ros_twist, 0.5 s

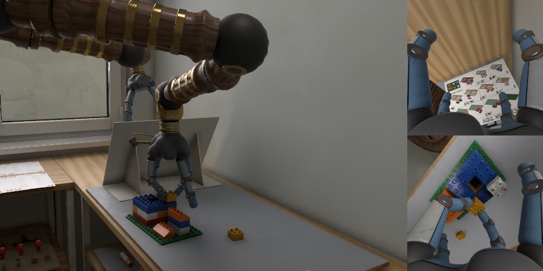R 526 -74 105, 0 0 -100, 100 5 0, 25, tips 0 -22 178, 116 0 177, 0 23 178, -129 0 171. L 725 555 253, 10 -23 -97, 92 38 1, 195, tips 0 110 179, 110 0 179, 0 -110 179, -110 0 179. Base. Camera 33 -1056 469, 52 84 -18, 85 -52 2

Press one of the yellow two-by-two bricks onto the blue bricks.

right_twist: {linear: {x: -0.003, y: 0.001, z: -0.029}, angular: {x: 0.00, y: 0.00, z: 0.00}}
right_gripper: {position: 0.009}
right_thumb: {thumb_x: 0.000, thumb_y: 0.000, thumb_z: 0.000}
right_index: {index_x: 0.000, index_y: 0.000, index_z: 0.000}
right_middle: {middle_x: 0.000, middle_y: 0.000, middle_z: 0.000}
right_ring: {ring_x: 0.000, ring_y: 0.000, ring_z: 0.000}
left_twist: {linear: {x: -0.001, y: 0.000, z: 0.001}, angular: {x: 0.00, y: 0.00, z: 0.00}}
left_gripper: {position: 0.195}
left_thumb: {thumb_x: 0.000, thumb_y: 0.000, thumb_z: 0.000}
left_index: {index_x: 0.000, index_y: 0.000, index_z: 0.000}
left_middle: {middle_x: 0.000, middle_y: 0.000, middle_z: 0.000}
left_ring: {ring_x: 0.000, ring_y: 0.000, ring_z: 0.000}
cmd_vel: {linear: {x: 0.000, y: 0.000}, angular: {z: 0.000}}
